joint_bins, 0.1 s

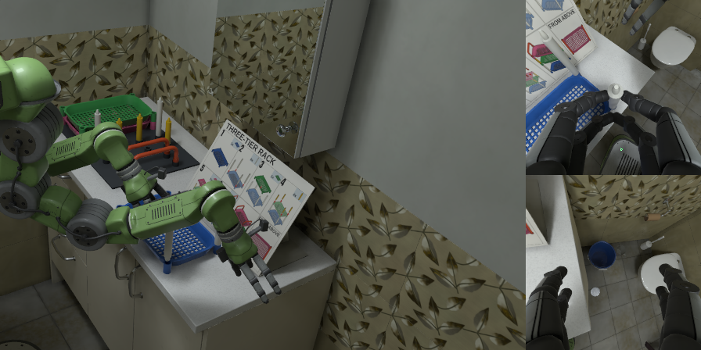R joints 55 -10 64 66 35 -110 91, 389 -640 142, 29 -41 -86, -40 -87 28, 126, tips 18 -74 147, 18 74 147, -18 74 147, -18 -74 147. L joints -64 6 50 66 147 104 -122, 350 -346 174, 27 -53 -80, -89 -45 0, 13, tips 18 16 146, 18 -13 145, -18 -5 146, -18 5 146. Torso joints 747. Base. Camera -521 -1215 1142, 70 47 -54, 62 -77 14

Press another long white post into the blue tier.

128 128 128 128 128 128 128 255 128 128 128 128 128 128 128 128 128 128 128 128 128 128 126 128 130 124 129 0 128 128 128 128 128 128 128 128 128 128 128 128 128 128 128 128
